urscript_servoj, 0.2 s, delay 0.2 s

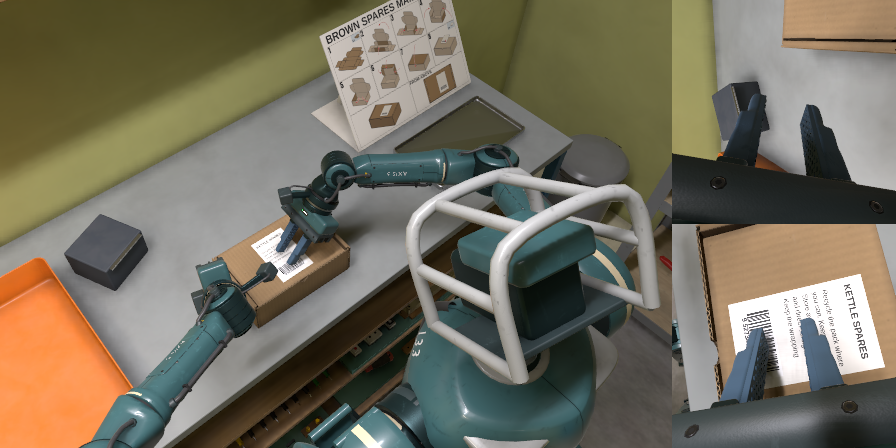R joints 76 29 -79 86 -83 61 -38, 518 -4 91, 5 60 -80, 100 -4 4, 28. L joints 121 56 -124 128 52 -49 -16, 499 173 181, 71 -23 -67, -64 19 -75, 30. Torso joints 335. Base. Camera -105 413 1131, 46 -41 -79, -65 -76 1
servoj([1.3241, 0.5142, -1.3788, 1.5095, -1.4427, 1.0717, -0.6566]) # right
rq_move(190) # right
servoj([2.1189, 0.9766, -2.1620, 2.2393, 0.9021, -0.8494, -0.2861]) # left
rq_move(186) # left
set_torso([0.335])
set_base([0.000, 0.000, 0.0000])

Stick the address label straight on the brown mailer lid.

servoj([1.3887, 0.5803, -1.3361, 1.5717, -1.3912, 1.1528, -0.6315]) # right
servoj([2.1196, 0.9742, -2.1611, 2.2392, 0.9031, -0.8512, -0.2851]) # left
